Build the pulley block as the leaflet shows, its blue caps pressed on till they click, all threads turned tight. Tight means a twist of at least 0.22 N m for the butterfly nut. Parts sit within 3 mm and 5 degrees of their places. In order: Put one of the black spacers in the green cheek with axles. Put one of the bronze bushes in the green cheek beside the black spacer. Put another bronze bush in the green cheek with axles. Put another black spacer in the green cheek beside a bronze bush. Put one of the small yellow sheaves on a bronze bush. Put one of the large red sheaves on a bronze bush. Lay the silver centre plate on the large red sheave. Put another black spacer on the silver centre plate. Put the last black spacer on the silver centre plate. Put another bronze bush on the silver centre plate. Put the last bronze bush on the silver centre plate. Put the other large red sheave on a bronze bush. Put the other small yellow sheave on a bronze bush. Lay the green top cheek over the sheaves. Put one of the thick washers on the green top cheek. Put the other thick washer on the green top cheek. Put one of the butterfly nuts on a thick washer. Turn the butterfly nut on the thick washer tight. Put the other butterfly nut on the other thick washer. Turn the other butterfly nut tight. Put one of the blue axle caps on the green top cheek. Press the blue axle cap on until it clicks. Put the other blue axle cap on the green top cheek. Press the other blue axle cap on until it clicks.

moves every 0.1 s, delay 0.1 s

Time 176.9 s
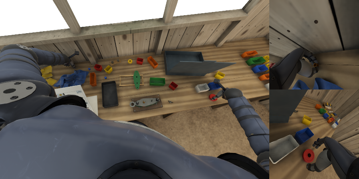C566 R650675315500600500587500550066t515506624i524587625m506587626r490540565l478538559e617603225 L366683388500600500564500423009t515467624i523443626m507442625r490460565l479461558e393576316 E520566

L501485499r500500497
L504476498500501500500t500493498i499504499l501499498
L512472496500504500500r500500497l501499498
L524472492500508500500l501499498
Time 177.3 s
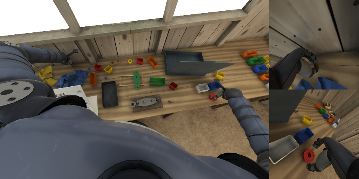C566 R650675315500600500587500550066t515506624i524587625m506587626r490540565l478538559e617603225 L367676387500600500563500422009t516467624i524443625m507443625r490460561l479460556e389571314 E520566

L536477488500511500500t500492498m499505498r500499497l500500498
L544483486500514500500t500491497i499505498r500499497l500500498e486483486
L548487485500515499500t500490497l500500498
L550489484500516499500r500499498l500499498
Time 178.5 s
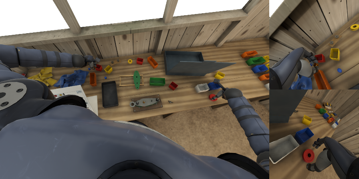C566 R650675315500600500587500550066t515506624i524587625m506587626r490540565l478538559e617603225 L426658366499600501508501400008t515467624i523443625m506443625r490458556l478459551e378558303 E520566

L549494476500509499500
L548494476500508500500
L547496475500507500500
L547496475500507500500
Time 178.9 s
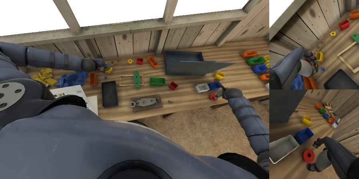C566 R650675315500600500587500550066t515506624i524587625m506587626r490540565l478538559e617603225 L449655355500600501494501400008t515466624i523443625m506443625r490458556l478459551e383561310 E520566

L546496474499506500500
L546496473499506500500e525512523
L546497472500505500500e529513525
L547497472500505499500e533515525
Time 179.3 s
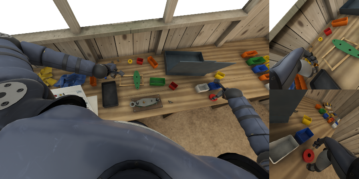C566 R650675315500600500587500550066t515506624i524587625m506587626r490540565l478538559e617603225 L466654345500600500486500401008t515466624i523443625m506443625r490458556l478459551e390566317 E520566

L546498472500506499500
L546497473500506500500
L546497473499506500500e543518520
L546497472499507500500e547517518
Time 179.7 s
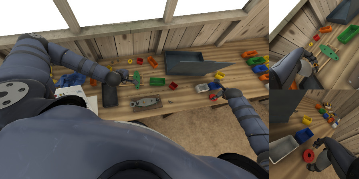C566 R650675315500600500587500550066t515506624i524587625m506587626r490540565l478538559e617603225 L486652333500600500478500402008t515466624i523443625m506443625r490458556l478459551e405573327 E520566

L546497472500507500500e548518514
L546497472500508500500e549518510
L546497472500509500500e549515508
L544498472500510500500e549514504
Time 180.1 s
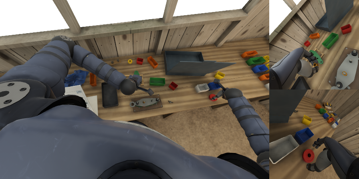C566 R650675315500600500587500550066t515506624i524587625m506587626r490540565l478538559e617603225 L506651321500600500467500406008t515466624i523443625m506443625r490458556l478459551e426581333 E520566

L543499473500510500500t499490497r500499499e547513501
L540503475500509500500e543512498
L535510478500508499500e537512494
L526517483500506499500
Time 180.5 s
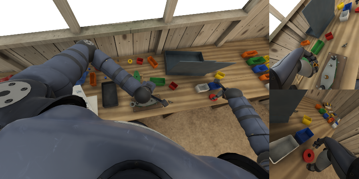C566 R650675315500600500587500550066t515506624i524587625m506587626r490540565l478538559e617603225 L524652309500600500454500411008t514466624i523444625m506443625r490457556l478459551e446586334 E520566

L514521491500504500500
L505518497
L501509499
hold
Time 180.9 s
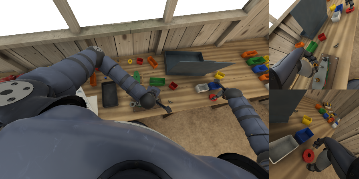C566 R650675315500600500587500550066t515506624i524587625m506587626r490540565l478538559e617603225 L530660306499600500450500413008t514466624i523444625m506443625r490457556l478459551e454591331 E520566

hold
hold
L499500500
hold
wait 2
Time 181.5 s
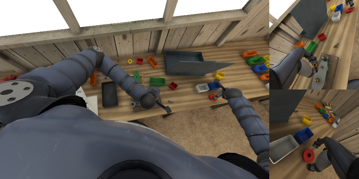C566 R650675315500600500587500550066t515506624i524587625m506587626r490540565l478538559e617603225 L530660306500600500450500413008t514466624i523444625m506443625r490457556l478459551e454592331 E520566

hold
R500508500499500500500 L501507500
R500516500 L502515500
R499519501 L501516500
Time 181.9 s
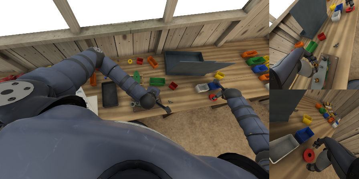C566 R650678315500600500586500550066t515506624i524587625m506587626r490540565l478538559e616604226 L530662306500600500450500413008t514466624i523444625m506443625r490457556l478459551e454592330 E520566

R500516500 L500512501e502503498
R500510500 L500511500t501491498e502502499
L500512500e501504497
L499516499e500507496
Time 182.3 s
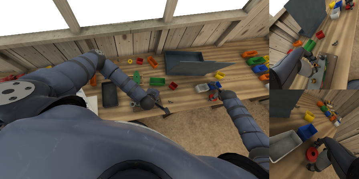C566 R650683315500600500586500550066t515506624i524587625m506587626r490540565l478538559e614606228 L530667306500600500450500413008t514467624i523444625m506443625r490457556l478459551e454594329 E520566

L499517499e501507495
L500511500
hold
hold
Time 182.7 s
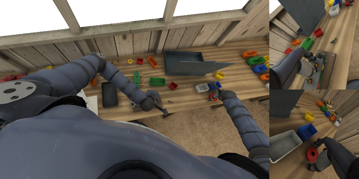C566 R650683315500600500587500550066t515506624i524587625m506587626r490540565l478538559e614606228 L530673306500600500450500413008t515466624i523444625m506443625r490457556l478459551e455597327 E520566

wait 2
Rt500506500i500494500m500495500 Lt500495499i500502499m500503499
Lt500499500i500500501m500501500
Rm500495500 Lt500501500i500498500m500498500
Rt500505500i500495500m500495500 Lt500503500i500497500m500497500
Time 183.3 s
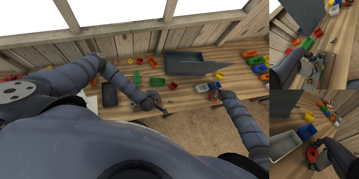C566 R650683315500600500587500550057t515511624i524582625m506583626r490540565l478538559e614606228 L530673306500600500450500413010t515467625i523443626m506443625r490457556l478459551e455597327 E520566

Rt500504500i500495500m500495500 Lt500504500i500496500m500496500
Rt500504500i500499500m500495500 Lt500508500i500491500m500491500r500501502l500501502
Rt500500501m500499500 Lt500515500i500484500m500483500r500502506l500501504
Rt500506500i500497500m500498499 Lt500512500i500485500r500501504l500501503
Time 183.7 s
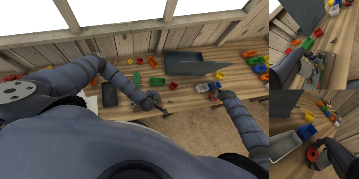C566 R650683315500600500587500550051t515513624i524580625m506579626r490540565l478538559e614606228 L530673306500600500450500413023t515473625i523436625m506435625r490458557l478459552e455597327 E520566

Rt501512499i499494500m500495499r500500498l501501498 Lr500503504l501501505
Rt501515497i499492499m500493498r500500497l501501497 Lr500501505l501501504
Rt501514498 Ll501501504
Rt501515498i499491499m500491498r500500497l501500497 Lr500499503
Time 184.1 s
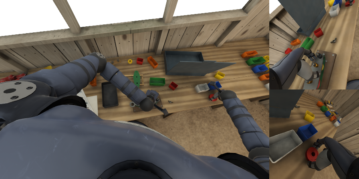C566 R650683315500600500587500550049t515515624i524579625m506579625r490540563l479539557e614606228 L530673306500600500450500413045t514483624i523423625m506423625r490461563l478461558e455597327 E520566

Rr500500497
Rt500515498l500500498 Lr500500501
R499493500m500492499r500500497l500500498 L500494500r500500501
R499483500e509491495 L500484500
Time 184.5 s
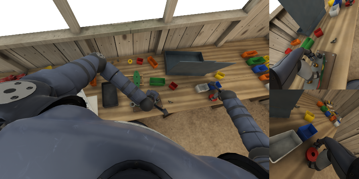C566 R650683315500600500587500550049t515515624i524578625m506578625r490540560l479539554e614606228 L530673306500600500450500413046t514484624i523423625m506423625r490460565l479461559e455597327 E520566

R493474500500498500500i500493499r500501497l500501498 L498475501
R482470499500494500500 L496470501500499500500
R467473498500489500500 L488471505500496499500e489486509
R456478499500486500500 L474478512500492499500e478487508
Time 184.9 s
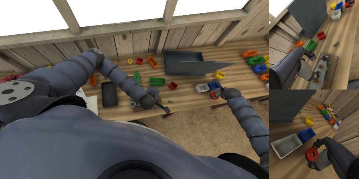C566 R644673315500600500583500555049t515515624i524578625m506578626r490540557l479540552e617602224 L529662306500600500451500413046t514484624i523423625m506423625r490460566l479461559e453593329 E520566

R449483499500483501500r499501499l500501499 L462487518501489499500e466490506
R445485499500482501500 L455495521501486498500e458493502
R445485498500482500500 L452499523501485498500e455493498
R445486497500482500500i499493499r500502499 L451501523501484499500e454492495
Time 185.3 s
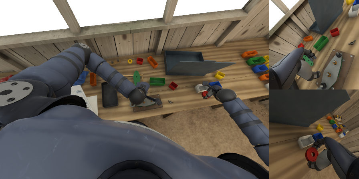C566 R622665314500600500567500574049t515515624i524578625m506578626r490541556l478541551e620599218 L513657314503600501467502405046t514484624i523423625m506423625r490460566l479461559e440589332 E520566

R446486497500482501500 L452502523501484499500e455491493
R446485497500482501500 L452502522501484498500e456490490
R446485497500482500500 L451502522501483498500e457489488
R445485497500482500500 L451502523501483499500e460487487
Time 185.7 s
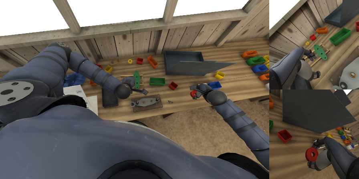C566 R599659313500600500545500589049t515515624i524578625m506578626r490543556l478541551e620599217 L492657324505600503491504400046t514484624i523423625m506423625r490460566l479461559e420585329 E520566

R445485496500481501500 L451502523501483499500e464487485
R446486496499481501500 L452501523502482499500e465487484
R446488495499482500500 L452501522502482500500e468486484
R445489495500482500500 L452501522501482500500e471485484
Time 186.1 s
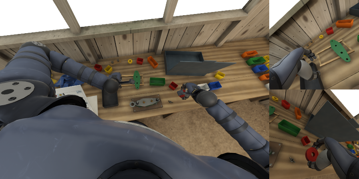C566 R576653311500600499519500598049t515515624i524578625m506578626r490543556l478541551e618602220 L471658334505600507517506402046t514484624i523423625m506423625r490460566l479461559e403579323 E520566

R445491494500481501500 L451502523501482499500e474485483
R444493494500481501500 L451502523502482499500e475485483
R444496493500481501500 L451501521502483500500e478485484
R444498492500481501500 L451501519502484500500e480487483
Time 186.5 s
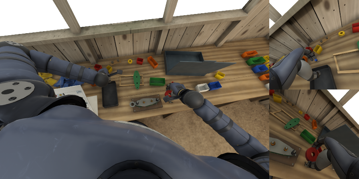C566 R551650309500600500491500600049t515515624i524578625m506578626r490543556l478541551e613607227 L450659344504599510543507410046t514484624i523423625m506423625r490460566l479461559e391572315 E520566

R446500492500481500500t502516498 L450501518502485500500e481486483
R446502492500481500500 L449501516502486500500e483486483
R450505493500483501500 L449500515501487500500
R456511493500485501500 L448500514501489500500
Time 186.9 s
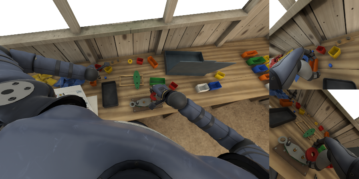C566 R528651306500600500463500593049t516515625i524578625m506578626r490543556l478541551e604614236 L428659352502599513561509422046t514484624i523423625m506423625r490460566l479461559e383566308 E520566

R467517494500489500500 L448500512502491500500
R481521496500493500500 L448500509502492500500
R492518498 L448500507502494500500
R498509499 L448499506502495501500
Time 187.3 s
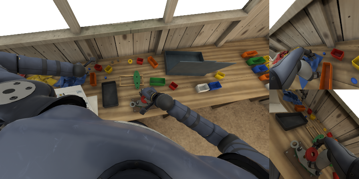C566 R516659304501600500450501587049t516515625i524578625m506578626r490543556l478541551e597618240 L406660357500599515571510431046t514484624i523423625m506423625r490460566l479461559e377561299 E520566

R500501499500500501500 L448499506502496501500
L447500505502497500500
L450501504502497500500
L454504503502497500500
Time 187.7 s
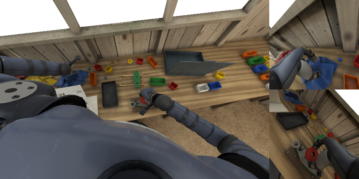C566 R516660303500600500450500587049t516515625i524578625m506578626r490543556l478541551e596619239 L383660360499598518575512435046t514484624i523423625m506423625r490460566l479461559e372556292 E520566

Rt500515498 L464509503
L477515502501498501500
L489514501
L497507501
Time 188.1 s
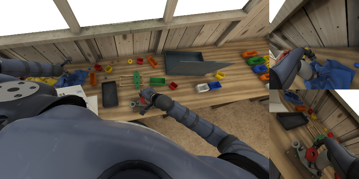C566 R516660303500600500450500587049t516515625i524578625m506578626r490543556l478541551e596619239 L370665361498598520577514438046t514484624i523423625m506423625r490460566l479461559e372556292 E520566

L500501500500500500500
hold
hold
L500500500
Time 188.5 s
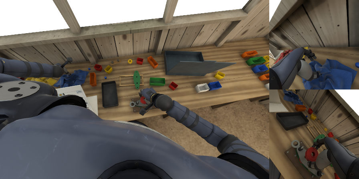C566 R516660303500600500450500587049t516515625i524578625m506578626r490543556l478541551e596619239 L369665361498598520577514438046t514484625i523423625m506423625r490460566l479461559e372557293 E520566

R500501501 L500501500
R501508501 L499506500
R501514501 L499511500
R501517500 L499515500
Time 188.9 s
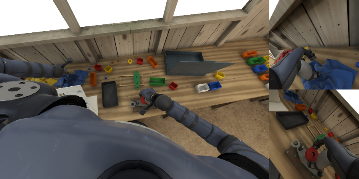C566 R516662304500600500450500587049t516515625i524578625m506578626r490543556l478541551e596619239 L369667361498598520577514438046t514484624i523423625m506423625r490460566l479461559e373557293 E520566

R500515500 L499516500
R500509500 L498517500e507509511
L498516500e508509513
R500500500 L499515501e507510510
